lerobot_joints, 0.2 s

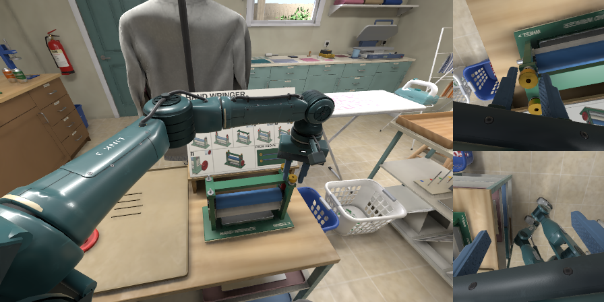R joints 121 71 -93 121 -67 107 -83, 336 -300 355, 0 0 -100, -69 -72 0, 110. L joints 92 6 -91 67 92 -90 65, 523 -10 212, -1 0 -100, -8 100 0, 30. Torso joints 433. Base. Head 21 36. Camera 111 32 576, 75 29 -59, 36 -93 0
{"right_j1.pos": 121.3, "right_j2.pos": 71.4, "right_j3.pos": -93.2, "right_j4.pos": 121.4, "right_j5.pos": -67.1, "right_j6.pos": 107.1, "right_j7.pos": -83.0, "right_grip.pos": 100, "left_j1.pos": 91.8, "left_j2.pos": 6.0, "left_j3.pos": -90.6, "left_j4.pos": 66.6, "left_j5.pos": 92.3, "left_j6.pos": -90.4, "left_j7.pos": 65.3, "left_grip.pos": 28, "t1.pos": 432.8, "forward.pos": 0.0, "left.pos": 0.0, "turn_left.pos": 0.0, "pan.pos": 21.4, "tilt.pos": 36.5}

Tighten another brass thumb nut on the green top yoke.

{"right_j1.pos": 122.9, "right_j2.pos": 71.1, "right_j3.pos": -94.2, "right_j4.pos": 121.0, "right_j5.pos": -66.4, "right_j6.pos": 107.2, "right_j7.pos": -83.0, "right_grip.pos": 100, "left_j1.pos": 94.0, "left_j2.pos": 6.2, "left_j3.pos": -93.2, "left_j4.pos": 66.9, "left_j5.pos": 95.2, "left_j6.pos": -89.0, "left_j7.pos": 93.4, "left_grip.pos": 28, "t1.pos": 428.6, "forward.pos": 0.0, "left.pos": 0.0, "turn_left.pos": 0.0, "pan.pos": 21.4, "tilt.pos": 36.5}
